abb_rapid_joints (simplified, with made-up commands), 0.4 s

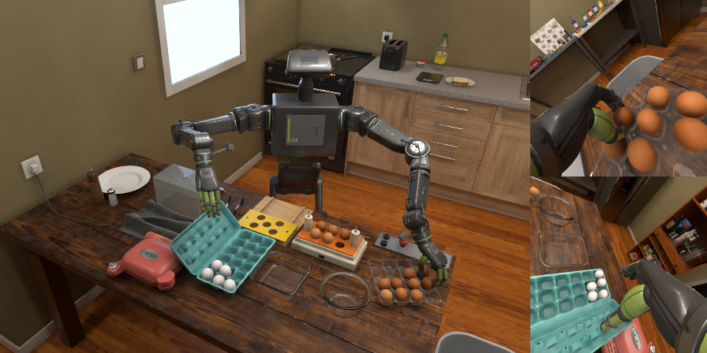R joints 79 69 -62 98 -98 71 -169, 523 -351 1056, 0 1 -100, 96 30 0, 96, tips 15 -12 123, 21 106 124, 4 106 125, -13 107 122, -28 104 102. L joints 81 44 -112 63 48 -44 94, 649 418 818, 15 -5 -99, -73 -68 -8, 33, tips 15 -22 124, 24 -71 125, 6 -70 125, -9 -40 59, -21 -40 53. Torso joints 422. Base. Camera 1746 -165 1910, -86 0 -52, -1 100 1
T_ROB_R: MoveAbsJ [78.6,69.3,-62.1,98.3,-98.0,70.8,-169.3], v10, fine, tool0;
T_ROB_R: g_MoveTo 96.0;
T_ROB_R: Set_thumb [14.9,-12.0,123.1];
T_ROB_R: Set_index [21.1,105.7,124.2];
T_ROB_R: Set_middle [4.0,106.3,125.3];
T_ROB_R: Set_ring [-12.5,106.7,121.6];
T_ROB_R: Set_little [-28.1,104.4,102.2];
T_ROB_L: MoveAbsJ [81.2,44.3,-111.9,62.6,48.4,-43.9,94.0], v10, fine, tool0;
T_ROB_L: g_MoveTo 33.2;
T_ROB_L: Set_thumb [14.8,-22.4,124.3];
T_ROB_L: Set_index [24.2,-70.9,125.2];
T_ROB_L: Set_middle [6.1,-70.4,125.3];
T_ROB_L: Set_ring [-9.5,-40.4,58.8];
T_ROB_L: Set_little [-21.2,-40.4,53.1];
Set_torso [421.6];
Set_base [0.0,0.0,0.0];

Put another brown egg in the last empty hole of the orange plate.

T_ROB_R: MoveAbsJ [78.6,69.4,-62.1,98.3,-97.9,70.8,-169.3], v10, fine, tool0;
T_ROB_L: MoveAbsJ [85.3,46.7,-110.4,67.5,50.0,-48.5,91.5], v100, fine, tool0;
T_ROB_L: g_MoveTo 18.5;
T_ROB_L: Set_thumb [16.1,-40.0,120.5];
T_ROB_L: Set_index [22.9,-61.5,123.3];
T_ROB_L: Set_middle [6.0,-61.8,122.4];
T_ROB_L: Set_ring [-10.5,-41.9,56.0];
T_ROB_L: Set_little [-21.3,-41.8,50.5];
Set_base [0.1,0.0,0.0];
